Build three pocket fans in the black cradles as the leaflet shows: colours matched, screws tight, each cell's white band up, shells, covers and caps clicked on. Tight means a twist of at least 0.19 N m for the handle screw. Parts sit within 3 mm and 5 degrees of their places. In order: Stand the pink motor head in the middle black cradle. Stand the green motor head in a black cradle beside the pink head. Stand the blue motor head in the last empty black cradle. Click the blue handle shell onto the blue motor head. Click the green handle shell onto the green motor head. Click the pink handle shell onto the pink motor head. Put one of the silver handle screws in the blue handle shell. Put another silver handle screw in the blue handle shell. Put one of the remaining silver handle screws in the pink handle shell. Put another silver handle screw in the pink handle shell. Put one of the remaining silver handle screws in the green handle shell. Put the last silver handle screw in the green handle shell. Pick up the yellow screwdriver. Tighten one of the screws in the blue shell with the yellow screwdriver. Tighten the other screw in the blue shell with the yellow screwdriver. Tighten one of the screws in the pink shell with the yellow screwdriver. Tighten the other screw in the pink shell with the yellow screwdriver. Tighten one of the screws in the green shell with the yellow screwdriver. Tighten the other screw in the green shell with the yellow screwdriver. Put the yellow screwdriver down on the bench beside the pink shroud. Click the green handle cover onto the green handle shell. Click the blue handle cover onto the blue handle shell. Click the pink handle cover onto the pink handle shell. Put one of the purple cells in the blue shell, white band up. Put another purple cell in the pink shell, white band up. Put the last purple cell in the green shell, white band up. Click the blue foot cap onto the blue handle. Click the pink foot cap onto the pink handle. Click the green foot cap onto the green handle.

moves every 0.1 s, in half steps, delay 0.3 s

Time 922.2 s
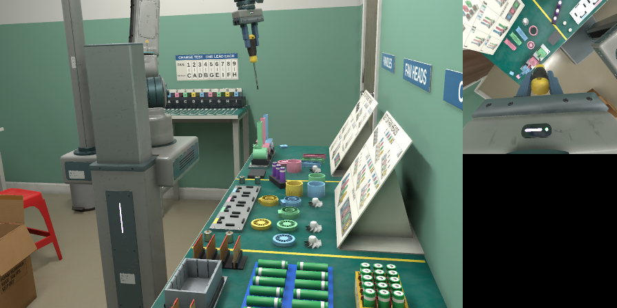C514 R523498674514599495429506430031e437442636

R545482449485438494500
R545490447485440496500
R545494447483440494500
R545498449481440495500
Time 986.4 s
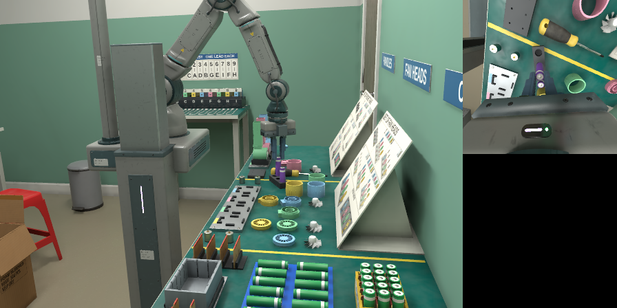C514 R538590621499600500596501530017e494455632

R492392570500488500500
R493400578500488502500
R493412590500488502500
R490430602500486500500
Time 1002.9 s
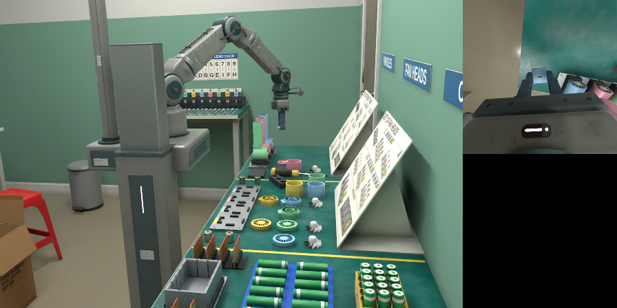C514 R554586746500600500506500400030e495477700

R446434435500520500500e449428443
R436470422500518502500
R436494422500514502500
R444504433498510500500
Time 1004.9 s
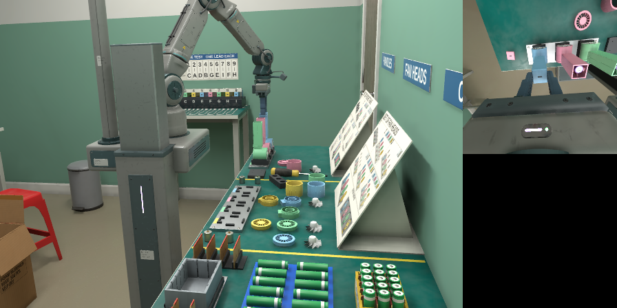C514 R533572720500600500480500402030e479455683

R500512500
R502502500
R502498500
R500494500
R500492500500500500500
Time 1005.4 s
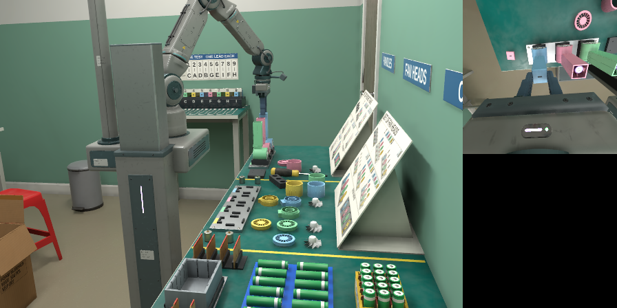C514 R533572720500600500480500402030e478455683

hold
hold
hold
R500502500
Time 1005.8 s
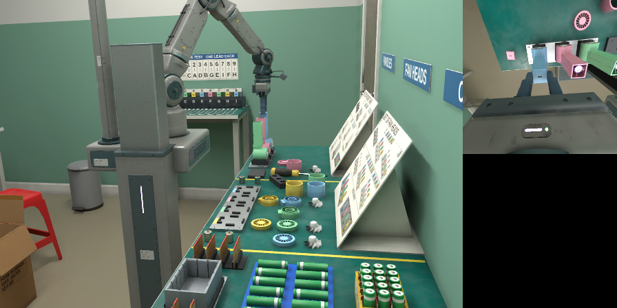C514 R533571720499600500480500402030e478455683

R500506500
R500506500
hold
R500502500
hold
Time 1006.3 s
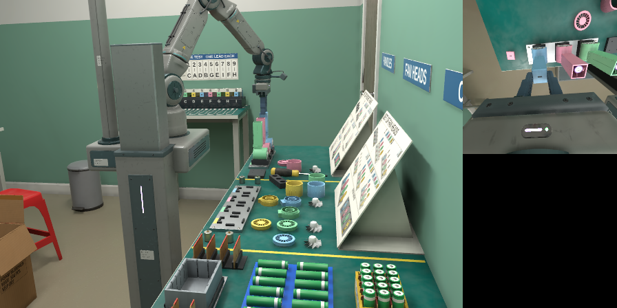C514 R533572720499600500480500402030e478455683

hold
R500502500500500500512
hold
hold
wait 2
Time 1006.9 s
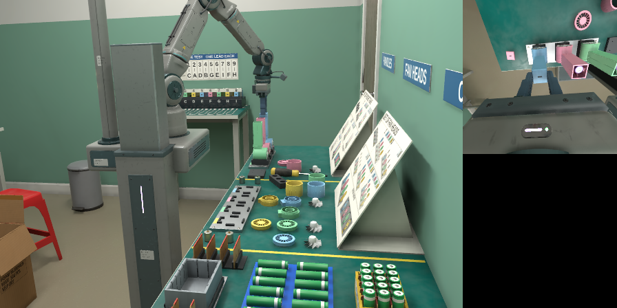C514 R533572720499600500480500402042e478455683

hold
R501480504500500500504
R504462514
R514464542500502500500
R523486574500504500500
R527520591500506500500
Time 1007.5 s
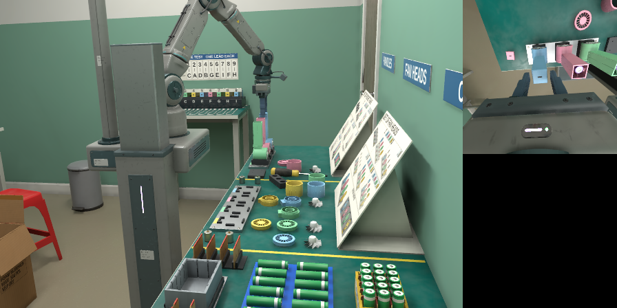C514 R533569721499600500480500402046e477454683

R527548589500508500500
R520580570500508500500
R515604550500508500500
R511614533500508500500
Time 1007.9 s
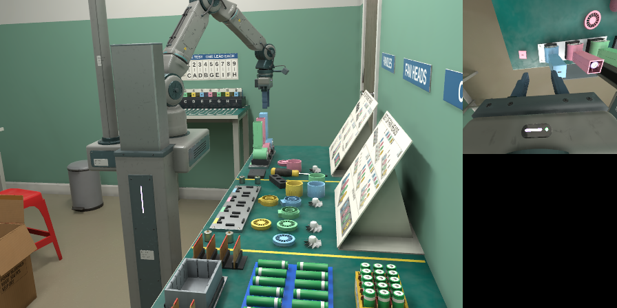C514 R538569736499600500477499403046e482463693

R508610525502508498500
R505598520502506498500
R504586516
R504570512500502500500
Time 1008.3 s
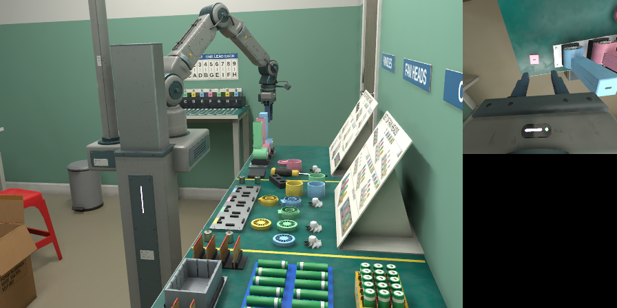C514 R541590746499600499471499404046e489477704

R503554506
R500528502
hold
R500500500
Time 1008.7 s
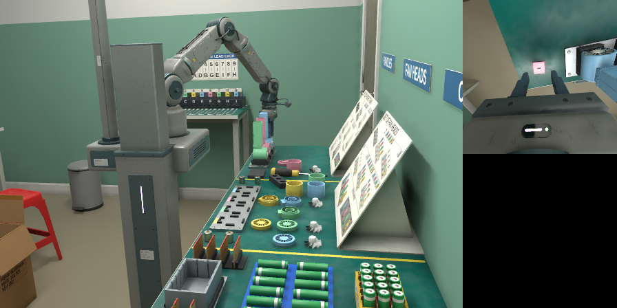C514 R542607749499600499469499405046e493488710

hold
R500504500
R498514500
R498526500
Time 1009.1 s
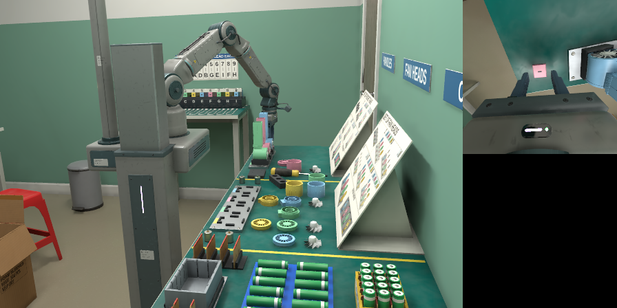C514 R542609749500600499469499405046e493488710

R498530500
R500526500
R500514500
hold
